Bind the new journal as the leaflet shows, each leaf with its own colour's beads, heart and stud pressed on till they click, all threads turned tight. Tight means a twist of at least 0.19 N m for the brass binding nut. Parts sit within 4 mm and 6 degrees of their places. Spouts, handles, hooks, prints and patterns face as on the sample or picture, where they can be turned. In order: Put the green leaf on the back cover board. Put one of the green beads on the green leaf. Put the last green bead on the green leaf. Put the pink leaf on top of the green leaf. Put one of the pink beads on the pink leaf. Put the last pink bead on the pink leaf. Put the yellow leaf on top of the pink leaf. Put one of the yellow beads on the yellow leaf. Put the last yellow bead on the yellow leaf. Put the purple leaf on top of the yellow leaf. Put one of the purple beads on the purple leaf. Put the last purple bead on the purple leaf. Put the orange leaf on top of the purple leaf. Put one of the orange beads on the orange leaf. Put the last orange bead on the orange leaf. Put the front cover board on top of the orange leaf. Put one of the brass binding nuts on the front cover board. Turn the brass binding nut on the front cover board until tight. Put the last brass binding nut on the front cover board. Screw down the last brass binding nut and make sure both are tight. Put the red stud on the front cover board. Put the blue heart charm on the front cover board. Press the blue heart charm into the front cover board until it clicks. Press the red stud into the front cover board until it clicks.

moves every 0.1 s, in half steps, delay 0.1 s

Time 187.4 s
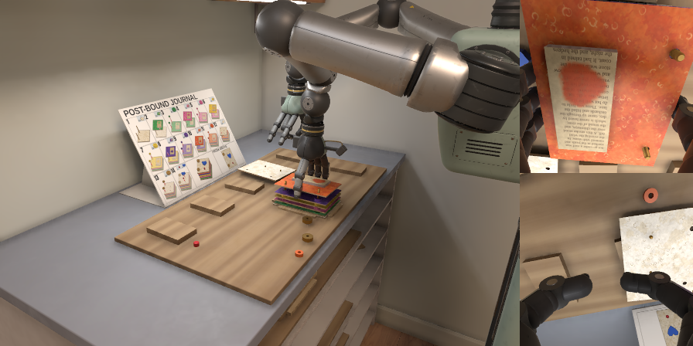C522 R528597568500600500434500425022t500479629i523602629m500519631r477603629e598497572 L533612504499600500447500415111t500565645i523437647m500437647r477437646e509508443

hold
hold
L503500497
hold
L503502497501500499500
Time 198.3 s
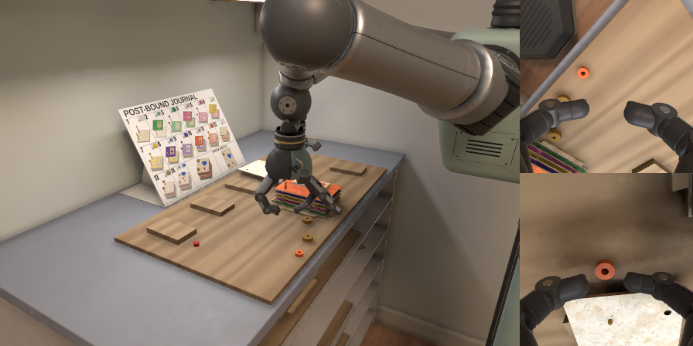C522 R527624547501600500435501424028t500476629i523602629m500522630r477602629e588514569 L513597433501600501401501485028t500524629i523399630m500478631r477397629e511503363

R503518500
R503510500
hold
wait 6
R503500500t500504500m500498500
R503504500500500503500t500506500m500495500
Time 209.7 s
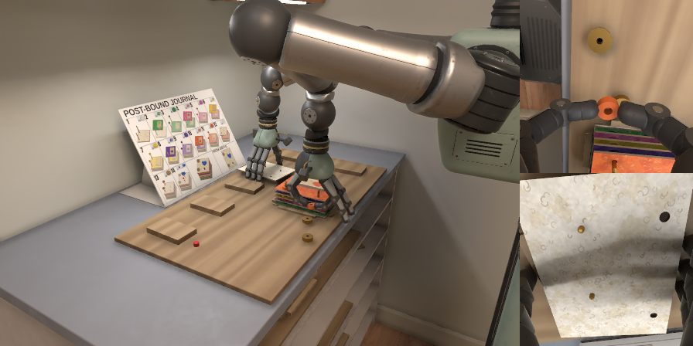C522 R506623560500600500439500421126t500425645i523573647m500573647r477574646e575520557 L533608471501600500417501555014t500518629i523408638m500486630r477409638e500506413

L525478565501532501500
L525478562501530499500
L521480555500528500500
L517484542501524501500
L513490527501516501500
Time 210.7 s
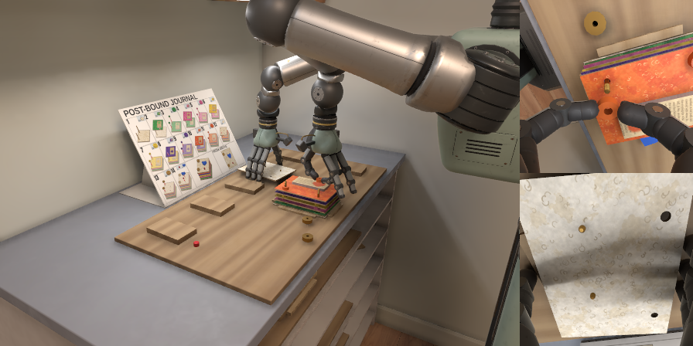C522 R506623560500600500439500421126t500425645i523573647m500573647r477574646e575520557 L538602488501600501438500578014t500518629i523408638m500486630r477409638e505502429

hold
L501508496
L501516496497500500500
L500518497
L500516500
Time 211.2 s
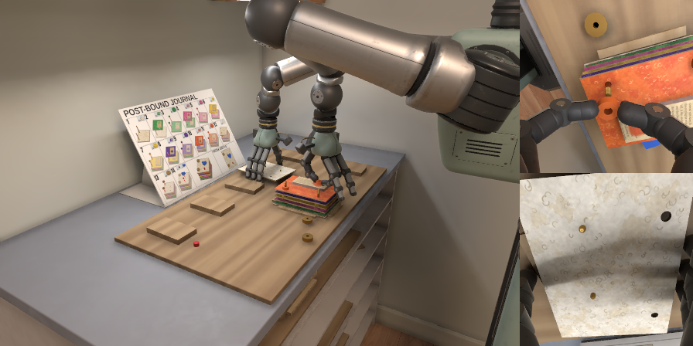C522 R506623560500600500439500421126t500425645i523573647m500573647r477574646e575520557 L538605488501600500438501578014t500518629i523408638m500486630r477409638e505504431

L501514499
L503514497e499508504
L501518499e500508506
L501524499
L501524499
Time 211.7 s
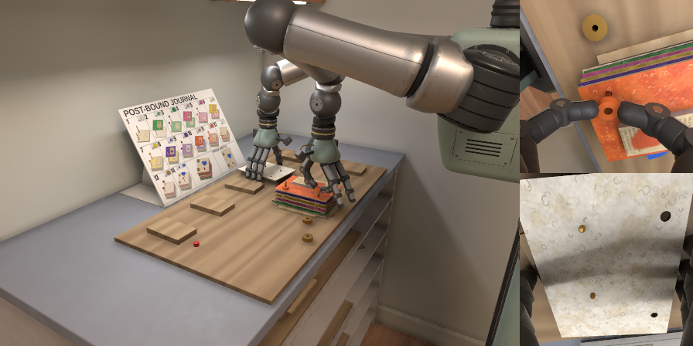C522 R506623560500600500439500421126t500425645i523573647m500573647r477574646e575520557 L538610488501600500438501578014t500518629i523408638m500486630r477409638e505506432

L501520499
hold
hold
L501498499
hold
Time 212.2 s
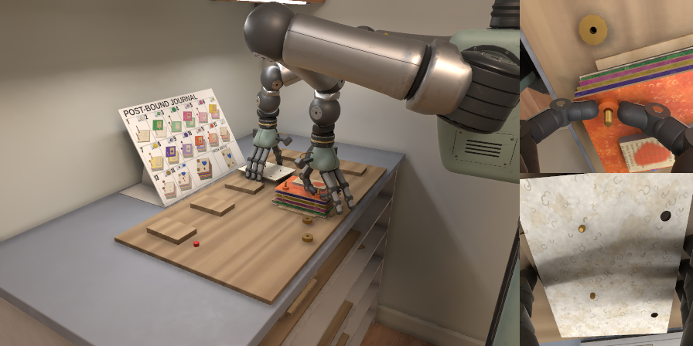C522 R506623560500600500439500421126t500425645i523573647m500573647r477574646e575520557 L538614488501600500438501578014t500518629i523408638m500486630r477409638e504508433

hold
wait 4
R504498501t500503500i500497500m500498500r500497500 Lt500499499m500502499
R507498504t500506500i500494500m500494500r500494500 Lt500499500m500501500
R508496506497500500500t500509500i500491500m500492500r500491500 Lt500501500m500499500
R507496504t500505500i500495500m500491500r500495500 L501496499
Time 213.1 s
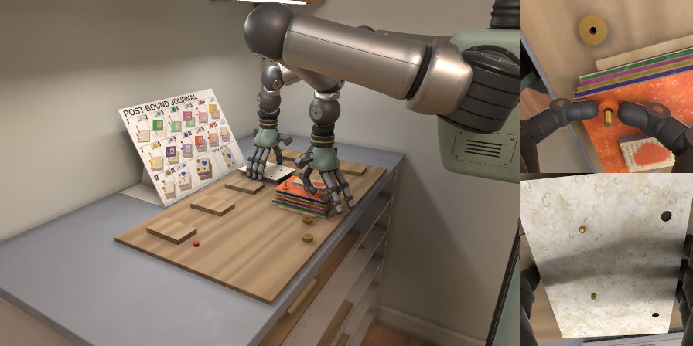C522 R506622561501600499439500421119t500431645i523567647m500567647r477568647e576520558 L538614488501600500438501578015t500519629i523408638m500486631r477409638e504508433

Ri500495500m500496500r500495500 L501486499t500502500m500499500
Rt500500501i500499500m500501500r500499500 L501474499m500499500
Rt500504502i500499500m500501500r500499500 L503462497t500503500m500497500
Rt500508503i500499501m500498501r500499501 L500456494i500499500r500499500
L493460482t500501500i500494496m500497500r500494496
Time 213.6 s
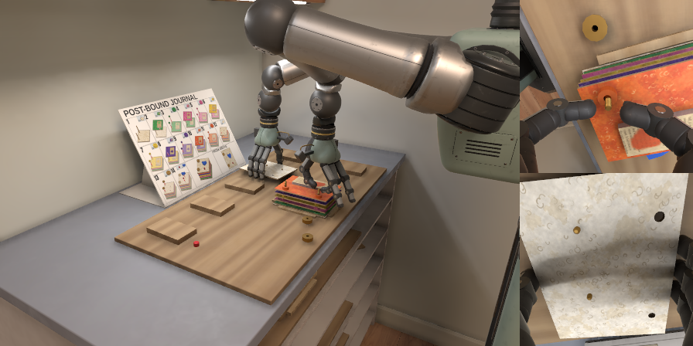C522 R507622561501600499439499421117t500431645i523565647m500566647r477566647e576520558 L538606488501600500438501578021t500521629i523408637m500483631r477408638e505504430

Ri500496501m500496501r500496501 L485468462500496500500i500492494r500492494
Rt500506501i500495501r500495501 L471476433500488500500i500493494r500495496e483486424
L461482409500484500500i500494495r500496497e481488395
L456486399500482500500r500496497e485496383
R504496499 L455488398500482500500r500496497e492504378
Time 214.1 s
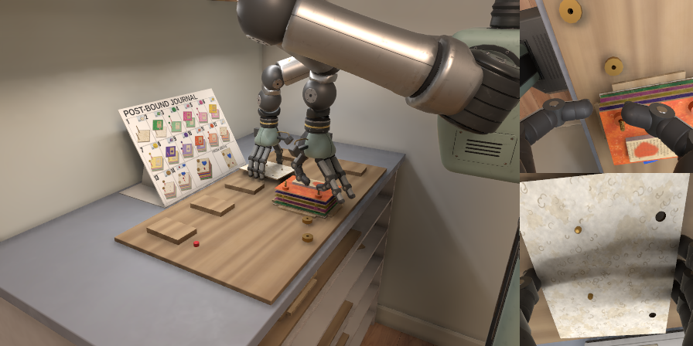C522 R507622561501600499439500421115t500432645i523564647m500565647r477565647e576520558 L530600469501600501430500571023t500522629i523398630m500481631r477402633e502500408

R503490500 L455488398500482500500i500499499r500496496e500508376
R503484500 L455488401500484500500e510510374
R503478500 L458490404499484499500e520512384
R504472499 L462490411497486500500e527502400
R503466500 L471490431499488501500e527498422
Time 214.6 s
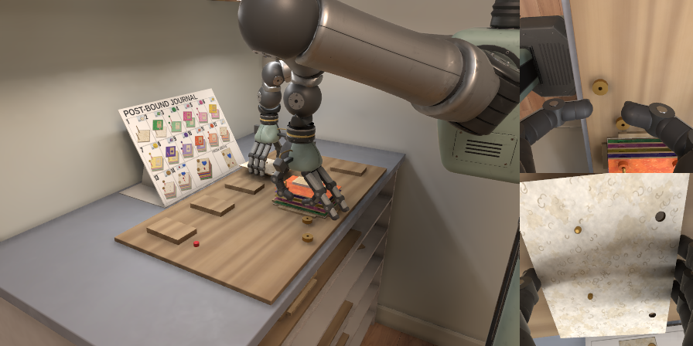C522 R507617561501600499439500421115t500432645i523564647m500565647r477565647e577517559 L517597440501600501419500559023t500522629i523397629m500481631r477398629e506502374

R503466500 L480494452499492501500e520504449
R504480501 L492496477
R503492503
hold
hold
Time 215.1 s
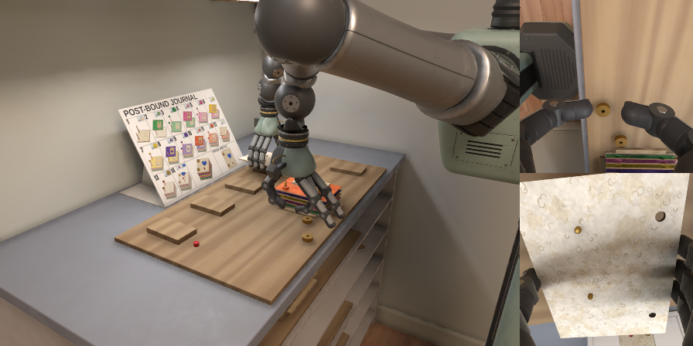C522 R507614562501600499439499421115t500432645i523564647m500565647r477565647e577515558 L515597436501600501418500557023t500522629i523397629m500481631r477398629e509503367

Lm500499500
Lt500506507i500504504m500493506r500504504
Lt500522516i500513510m500477515r500513510
Lt500539517i500522514m500458516r500522514
Lt500544510i500522513m500454509r500524514
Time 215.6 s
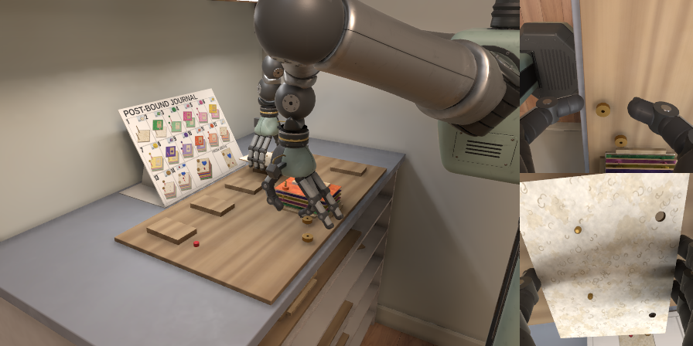C522 R507614561501600499439500421115t500432645i523564647m500565647r477565647e577515558 L515597436501600501418500557063t500540643i523409638m500459646r477409638e509503367

Lt500531503i500517509m500468501
Lt500521498m500484498r500509504
Li500505502
hold
R504496499 L503498500500498500500t500499499i500503500m500501500r500502500
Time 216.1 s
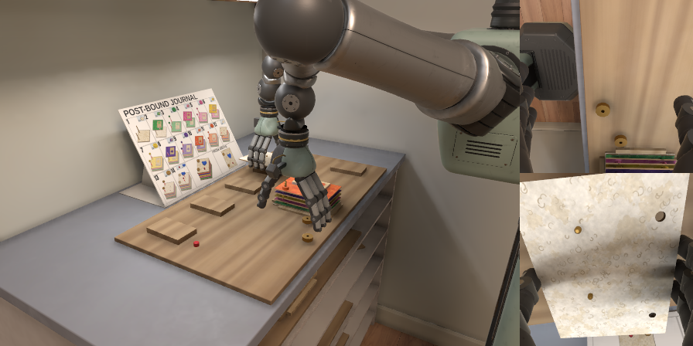C522 R507614561501600499439500421115t500432645i523564647m500565647r477565647e577515558 L515597436501600501418500557126t500575645i523426647m500426647r477426646e509503367

R510486490 L503498500500490500500t500495500i500505500m500505500r500505500
R518476476 L503498500500482500500t500491500i500508500m500509500r500508500
R534472455500498500500 L503498500501476501500t500490500i500510500m500510500r500510500
R547474434500496500500 L503498500501468501500t500490500i500510500m500510500r500510500
R555478422500494500500 L503498500500464500500t500492500i500510500m500510500r500511500
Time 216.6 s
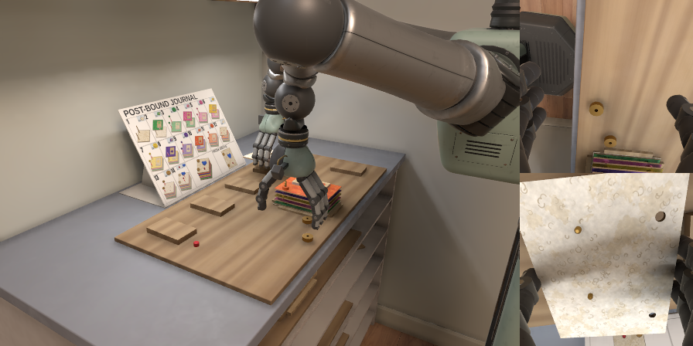C522 R515608550500600499441500419115t500432645i523564647m500565647r477565647e582510563 L515597436501600501407500537105t500562646i523440647m500439647r477439647e509503366

R558482417e520480514 L503498500500464500500i500510500m500510500r500511500
R558484414501496499500e511482506 L503500500500466500500t500495500i500511500m500510500r500511500
R558484414501496499500e508486503 L503500500500468500500t500494499i500511500m500511500r500511500
R557484415500496500500e506488500 L503498500500474500500t500493499i500511500m500511500r500511500
R558484414499496499500 L501496501499482501500t500492499i500511500m500511500r500512500
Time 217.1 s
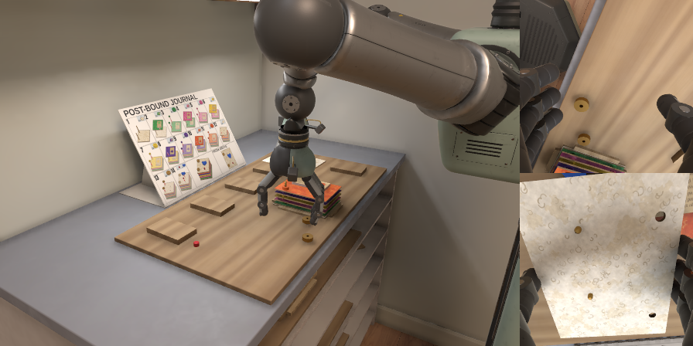C522 R529604529500600501444501417115t500432645i523564647m500565647r477565647e587505566 L515597436501600501401501511083t500555645i523454647m500454647r477454647e509504366

R558486417499496499500 Lt500491500i500511500m500511500r500512500
R551486427500496500500e492470480 Lt500491500i500512500m500511500r500512500
R541488442e490466476 Lt500490500i500512500m500511500r500512500
R528490460499498499500e493484484 Lt500490500i500512500m500512500r500511500
R514496480 Lt500490500i500505500m500506500r500505500
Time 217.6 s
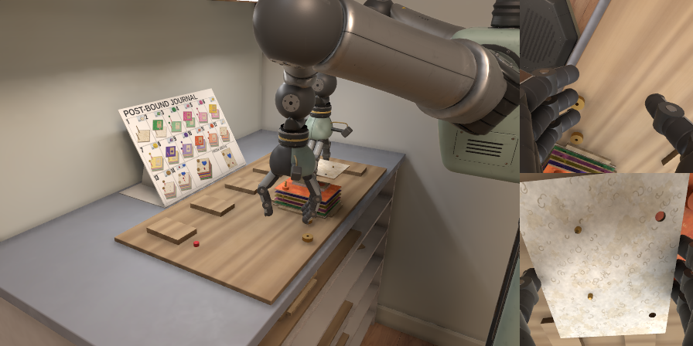C522 R541601511501600501447501416115t500432645i523564647m500565647r477565647e585499562 L515597436501600501400501508052t500541645i523472647m500472647r477473647e509503367

Lt500490500i500505500m500506500r500504500
Lt500489500
Lt500495500i500502500m500502500r500501500
Lt500496499i500503499m500503499r500503499
R500500494 Lt500498500i500500499m500500499r500501500
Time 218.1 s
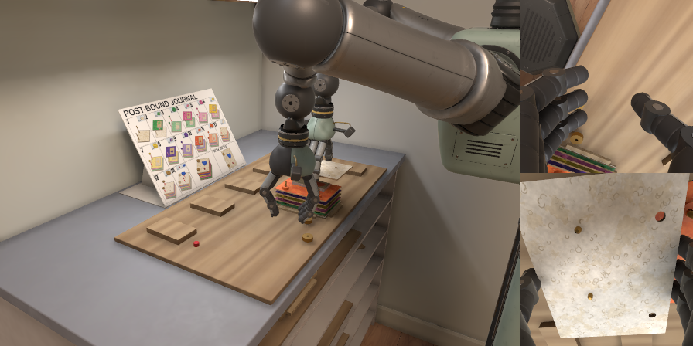C522 R541601511501600500446501416115t500432645i523564647m500565647r477565647e585499562 L515597436501600500400501508039t500532645i523476647m500475647r477476647e509503367

R485504482 Lt500495500
R472508472 Lt500499500i500499500m500500499
R472510472500498500500 Lt500496499i500502500m500502500r500502500
R479508476 Lt500498500i500500501m500500501r500499500
R487506484 Li500500501m500499500r500500499
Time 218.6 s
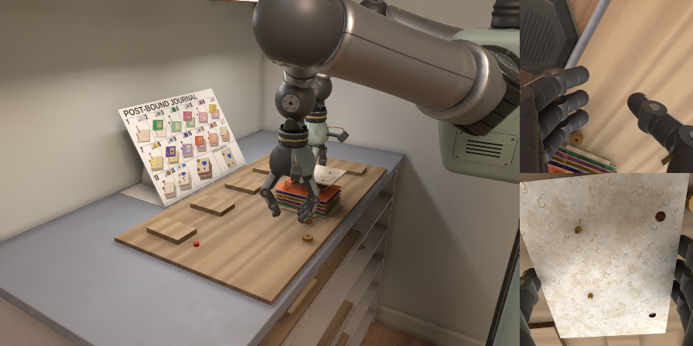C522 R534604504501600500447501415115t500432645i523564647m500565647r477565647e579502556 L515597436501600501400501508034t500528645i523476647m500476647r477476647e509503367

R494506491 Li500498500m500498500r500498500
R500508497 Lt500499500i500499500m500499500r500499500
R501510499
R500512500
R501512501
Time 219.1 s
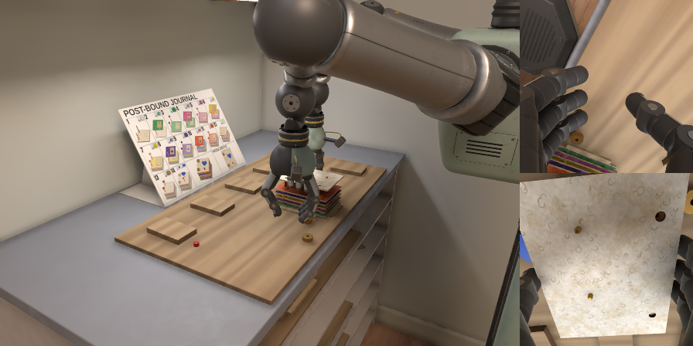C522 R534606503501600500447501415115t500432645i523564647m500565647r477565647e577504554 L515597436501600500400500508034t500527645i523475647m500475646r477476646e509503367

R504512501
R506510500
hold
R503500500
hold
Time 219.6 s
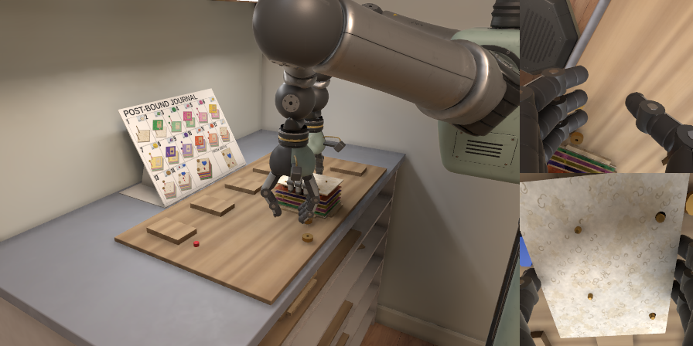C522 R534609503501600500447501415115t500432645i523564647m500565647r477565647e576505554 L515597436501600501400500508034t500527645i523475647m500475646r477476646e509503367

hold
R503506503
R503512503
R503508500
hold
hold
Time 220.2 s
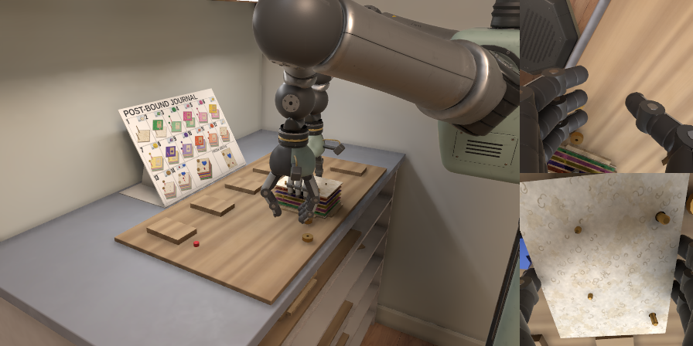C522 R534611503501600500447501415115t500432645i523564647m500565647r477565647e576507554 L515597436501600501400501508034t500527645i523475647m500475646r477476646e509503367

hold
Rt500503500i500498500m500498500r500498500 L511508509500492500500
Rt500501500i500500501m500500501r500500501 L520518520500482500500
R503500503500502500500t500499500i500501500m500501500r500501500 L527528533500474500500
R503498503i500501500m500501500r500501500e500494497 L532536541501468501500e477502562
R503488500t500499501i500501500m500501500r500501500 L535540544500464500500e474508568
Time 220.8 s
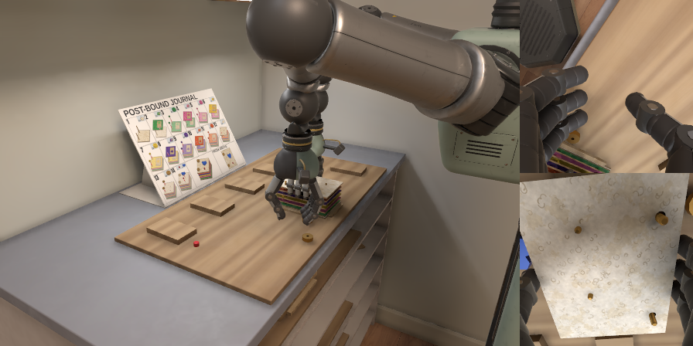C522 R534611503501600500446501416118t500431645i523566647m500566647r477566647e576506554 L519602441501600500400501493034t500527645i523475647m500475646r477476646e505504377

R503474500t500499501i500502500m500502500r500502500 L537540543500464500500e476512569
R503464500t500496500i500504500m500504500r500504500 L535538541503466500500e481516566
R504460501500498500500t500497500i500504500 L534536537503468500500
R506464514i500503500m500503500r500503500 L525526528500474500500
R507472530500498500500r500501500 L518518521500482500500
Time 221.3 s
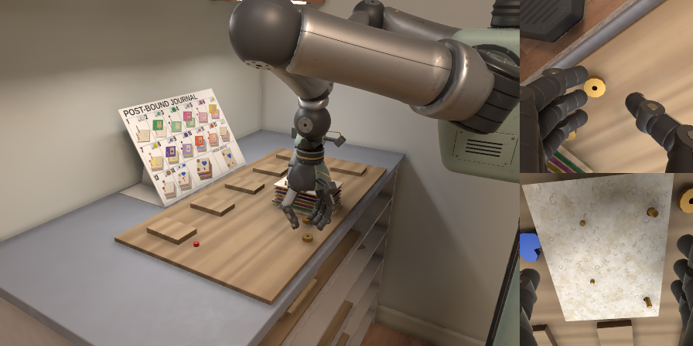C522 R534603504501600501447501415126t500427645i523570647m500570647r477571647e579500555 L527613452501600501408501462034t500527645i523475647m500475646r477476646e500508394

R510480547499488501500 L511508511
R511486559499476501500
R514490574500468500500
R517492588500466500500
R519494596500466500500e554488540
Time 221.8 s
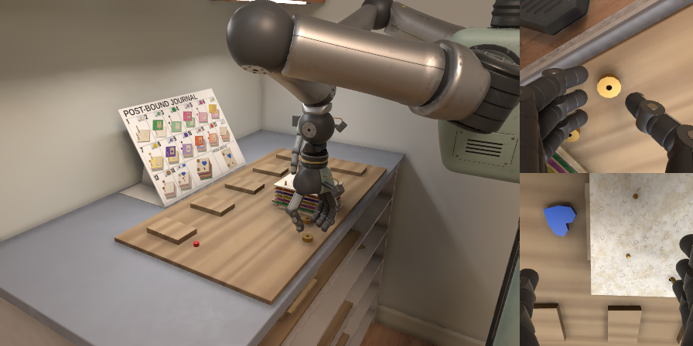C522 R536599522501600500467500406126t500427645i523571647m500572647r477571647e590498565 L529614454501600501410501457034t500527645i523475647m500475646r477476646e499509396

R521496598500468500500e552488536
R519494599500468500500e552492533
R517494599500466500500e549496530
R517494593501468501500e542494523
R515494583501470501500e535496519
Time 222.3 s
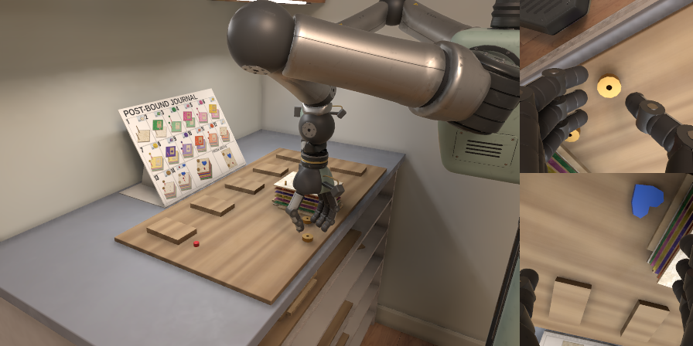C522 R540598547500600499495499400126t500427645i523571647m500572647r477571647e604495574 L529614454501600501410501457034t500527645i523475647m500475646r477476646e499509396

R513496564500478500500
R510496544500486500500
R506496520501492499500
R501498504
hold
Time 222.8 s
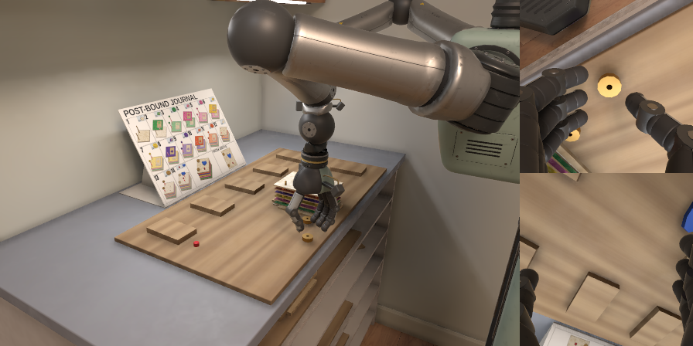C522 R542597560501600499510499401126t500427645i523571647m500571647r477571647e608495576 L529614454501600501410501457034t500527645i523475647m500475646r477476646e499509396

hold
hold
hold
L499518499
L497536500500498500500
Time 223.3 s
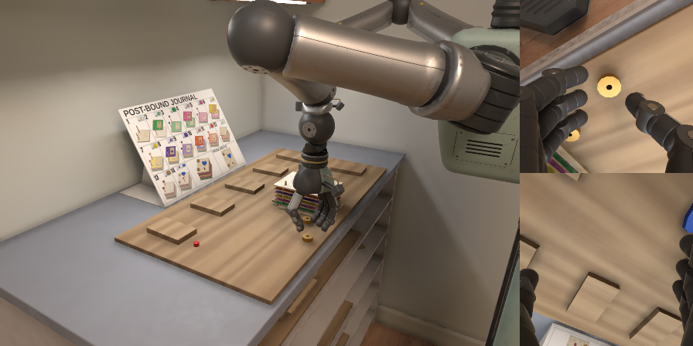C522 R542597560501600499510499400126t500427645i523571647m500571647r477571647e608495576 L528616454501600501410501457034t500527645i523475647m500475646r477476646e499510396

R501498499 L497538500
L500528500500500500500
L501514499
hold
hold
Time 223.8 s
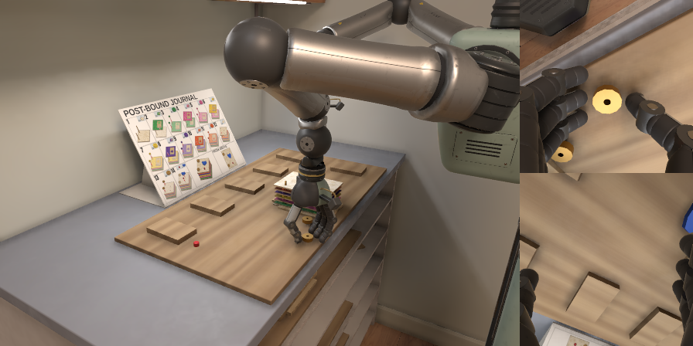C522 R542597560501600499510499400126t500427645i523571647m500571647r477571647e608495576 L528622454501600500410501456034t500527645i523475647m500475646r477476646e498514398

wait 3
Ri500502499r500502499 Li500501500
Ri500510496m500501500r500510496
Rt500499500i500519491m500502500r500519491
Rt500498500i500523488r500522488
Ri500521487m500501500r500521487
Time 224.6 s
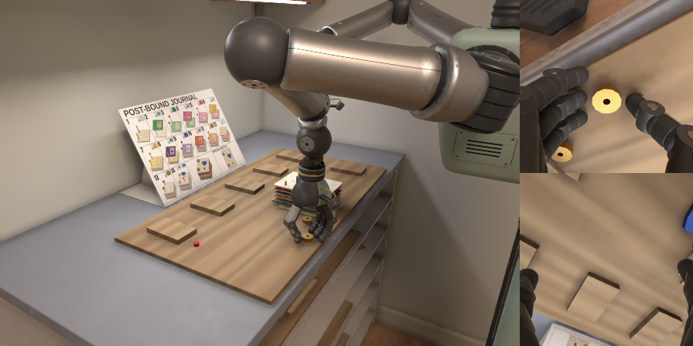C522 R542597560501600499510499400126t500425645i523592637m500574647r477591637e608495576 L528622454501600501410501456034t500527645i523476647m500475646r477476646e498514398

Ri500515490r500515490
Ri500507494
Ri500503497
hold
R501498499501496501500t500503500m500497500 L504500499t500497500i500504500m500503500r500503500
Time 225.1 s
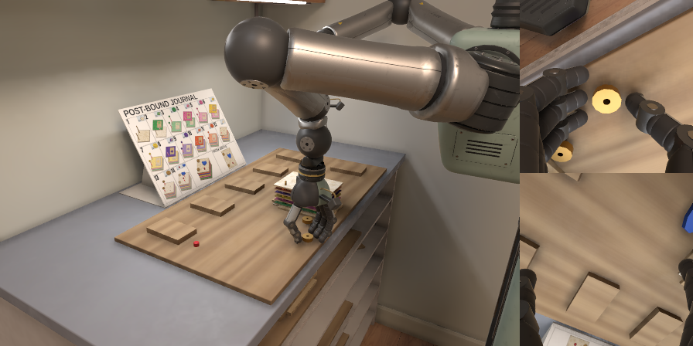C522 R542597560501600500510500401126t500425645i523602629m500574647r477603629e608495576 L528622454501600501410501456034t500527645i523476647m500475646r477476646e498514398

R501498499501488501500t500507500m500493500 Lt500495500i500505500m500505500r500505500
R503498500500478500500t500509500m500491500 Li500505500
R501498499500470500500t500510499m500490499e499510504 Lt500495500i500504500m500505500r500505500
R501498499499466501500t500509499m500490499 Lt500499500i500501500m500501500r500501500
R503500500500466500500t500508499m500489499 Lt500495498i500503499m500502499r500502499
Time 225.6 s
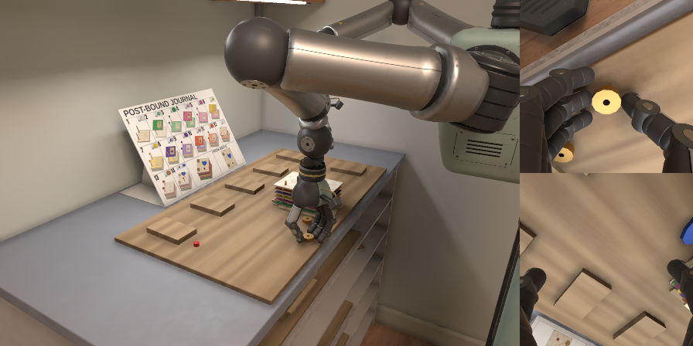C522 R542597560500600499531499405106t500437645i523602629m500560647r477603629e609496577 L528622454501600500410501456025t500522645i523481647m500480647r477481646e498514398

R501500499500464500500t500507500m500489500 Lt500491497i500504499m500504499r500503499
R503498497500464500500t500506500m500489500 Lt500490497i500505499m500505499r500504499
R501496499500464500500t500507500m500489501 Li500504499m500507498
R501498499500464500500t500508499m500489500 Lt500492498i500503499m500508498r500503499
R501500499500466500500t500508500m500488500e497514506 Lt500494499r500502500
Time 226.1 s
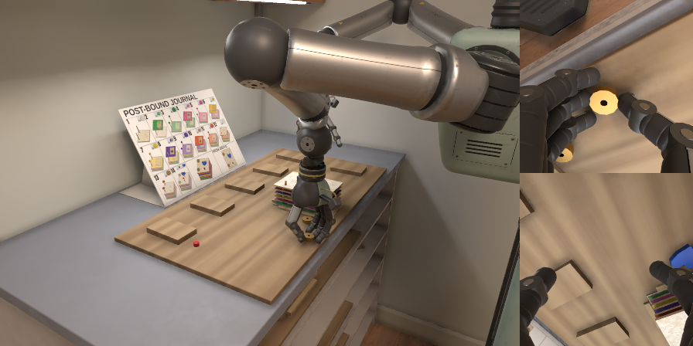C522 R542597560500600499564499423077t500447645i523602629m500542647r477603629e608494576 L528622454501600501410501456022t500519644i523486645m500479647r477485645e498514398

R501500499500466500500t500509500m500490500 Lt500498500i500499501m500507499r500499501
R503498500500472500500t500509500m500495500 L503496500t500499500i500498501m500506499
R501498499501480501500t500509500m500497500 L501490499t500498499
R503498497501488501500t500509500 L501482499t500498499r500499500
R504498499500494500500t500509500 L501474499t500498499i500499500m500505498r500499500
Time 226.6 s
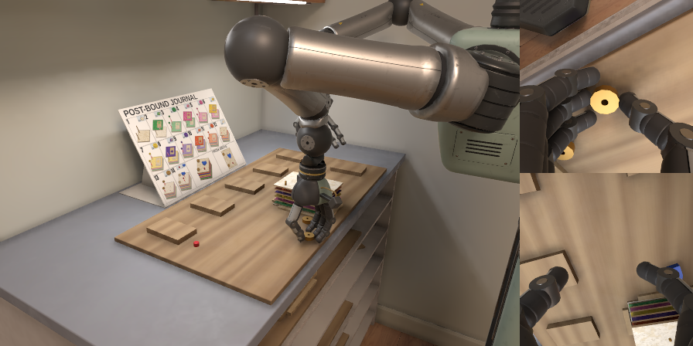C522 R542597560500600500578500437060t500458645i523602629m500535647r477603629e609496577 L528620454501600500410501456023t500520645i523485646m500479647r477484646e498513397

R503498500t500502499i500500501m500494499 L503468500e506474497
Rt500501500m500499500 L503466500
Rt500502500 L503472500t500496499
Rt500503500 L501486499
Li500501500m500505499
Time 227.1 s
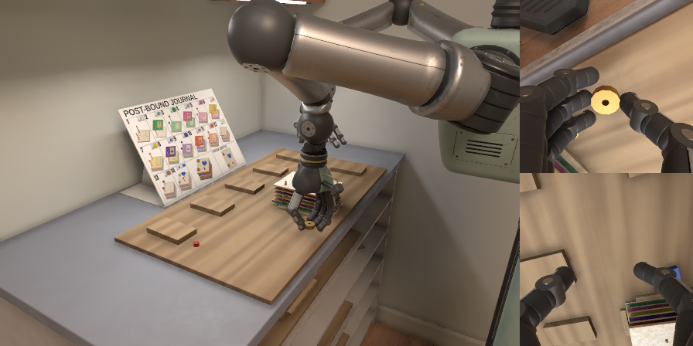C522 R542597560500600499579500438053t500462645i523602630m500533647r477603629e609496577 L528614454501600501410501456023t500520645i523484646m500480647r477484646e499508396

Rm500501500
Ri500500499
hold
Ri500501499 L501498501
L500492514500492500500
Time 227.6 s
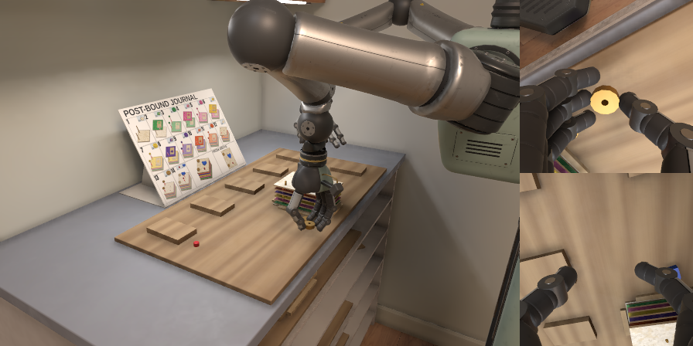C522 R542597560500600499579500438053t500464645i523602629m500534647r477603629e609496577 L528614454501600501410501456023t500520645i523485646m500479647r477484646e499508396

L497488528500484500500
L491482545500474500500
L490478555500468500500
L488476562499466501500
L488476562500466500500
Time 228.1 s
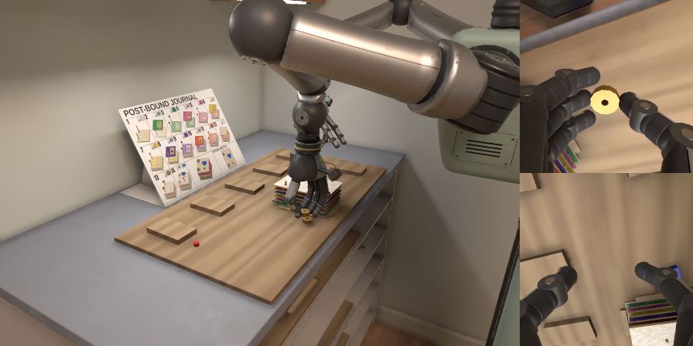C522 R542597560500600500579500438053t500464645i523603629m500534647r477603629e609496577 L525608469501600500425501434023t500520645i523485646m500479647r477484646e500506406

L488474562501464501500
L487476561501464501500e510488550
L488476562500464500500
L488476562500464500500
L488474562501464501500
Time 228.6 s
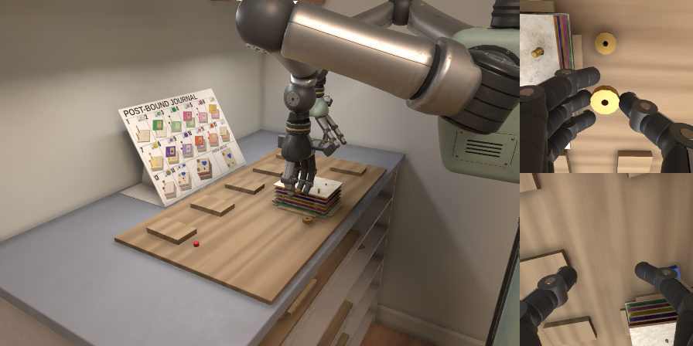C522 R542597560500600500579500438053t500464645i523603629m500534647r477603629e609496577 L521603484501600500449500414023t500520645i523485646m500479647r477484646e502503419

L488474562501464501500e518482550
L488478557500466500500e524472550
L489478554500470500500e521482547
L493482541501476501500e514494534
L494488525501484501500
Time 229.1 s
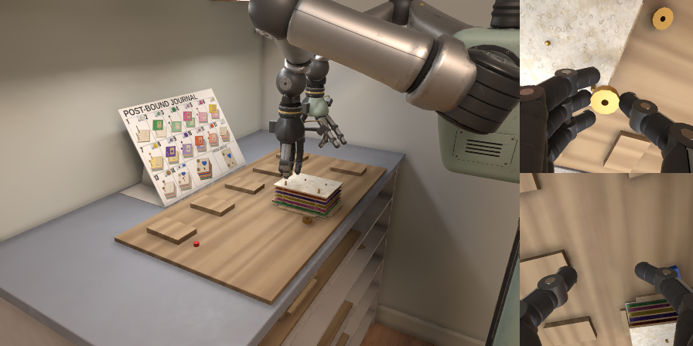C522 R542597560500600499579500438053t500464645i523603629m500534647r477603629e609495577 L518597500501600500478500402023t500520645i523485646m500479647r477484646e507499432

L497494511
L501496501501498499500
hold
hold
hold
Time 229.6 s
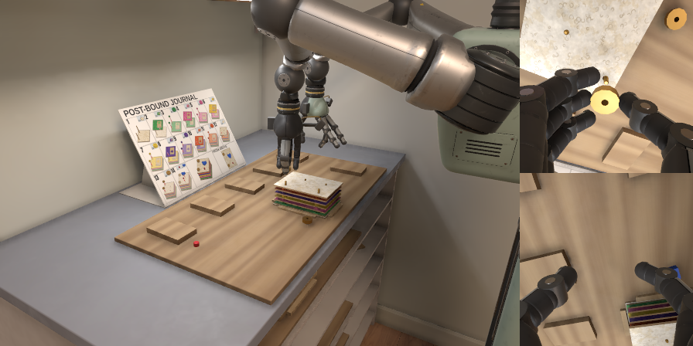C522 R542597560500600499579500438053t500464645i523603629m500534647r477603629e609496577 L517596501501600500480501402023t500520645i523485646m500479647r477484646e507499432

hold
L500500497
L499500496
hold
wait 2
L503510497
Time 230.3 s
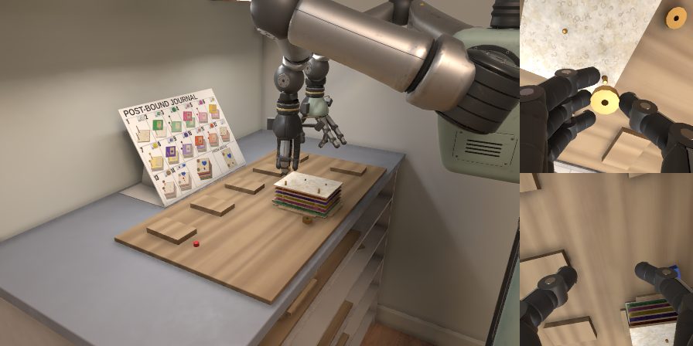C522 R542597560500600499579500438053t500464645i523603629m500534647r477603629e609496577 L517596501501600500480501402023t500520645i523485646m500479647r477484646e507499432

L503520497
L503520497
L501514499500500503500
L501512499
L503512497
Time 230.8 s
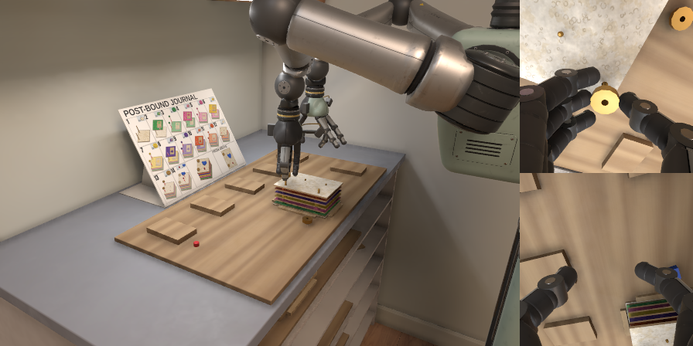C522 R542597560500600499579500438053t500464645i523603629m500534647r477603629e609496577 L517601501500600500480500402023t500520645i523485646m500479647r477484646e506502434

L500512497
L500512497
L500512497
L500510497
hold
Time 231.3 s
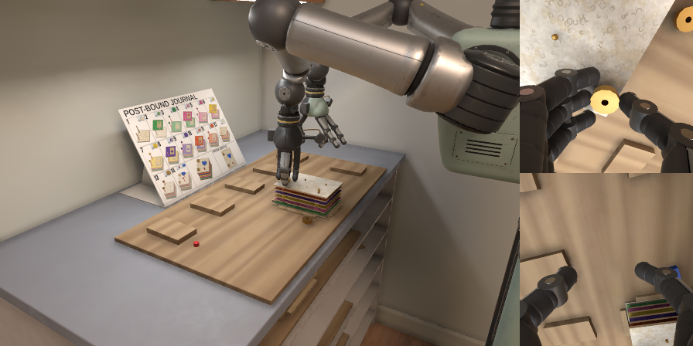C522 R542597560500600499579500438053t500464645i523603629m500534647r477603629e609496577 L517605501500600500480500402023t500520645i523485646m500479647r477484646e506504434

L503500497t500497499m500506498
hold
hold
hold
Lr500501500
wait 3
L501496499500546500500
L500496497500592500500e511478509
